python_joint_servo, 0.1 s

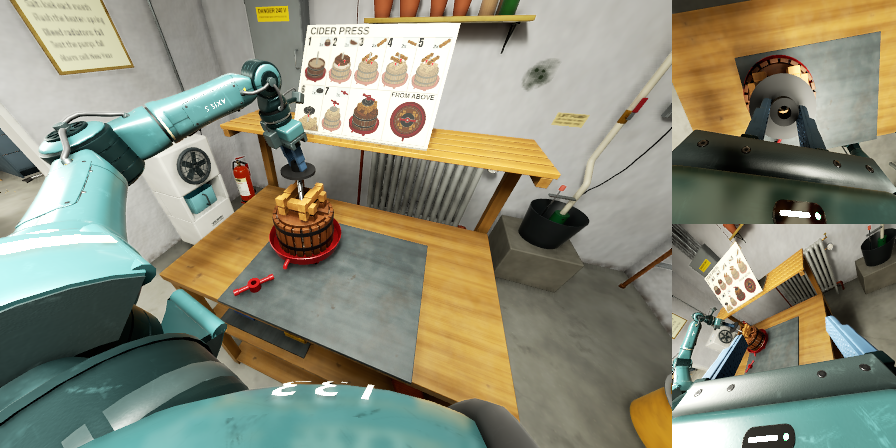R joints 9 66 79 142 120 -96 -130, 237 -301 524, 82 46 -33, 32 -86 -39, 110. L joints 98 68 -84 84 -89 87 3, 529 433 318, 28 -6 -96, -22 -98 0, 36. Torso joints 449. Base. Head 32 40. Camera 102 45 586, 65 40 -65, 53 -85 0
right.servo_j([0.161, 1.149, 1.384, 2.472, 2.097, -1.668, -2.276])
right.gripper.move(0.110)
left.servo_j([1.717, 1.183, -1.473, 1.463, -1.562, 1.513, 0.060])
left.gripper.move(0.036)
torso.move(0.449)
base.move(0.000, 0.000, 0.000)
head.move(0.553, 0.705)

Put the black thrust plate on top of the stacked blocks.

right.servo_j([0.161, 1.147, 1.385, 2.472, 2.098, -1.670, -2.277])
left.servo_j([1.710, 1.188, -1.474, 1.472, -1.564, 1.504, 0.064])
left.gripper.move(0.000)
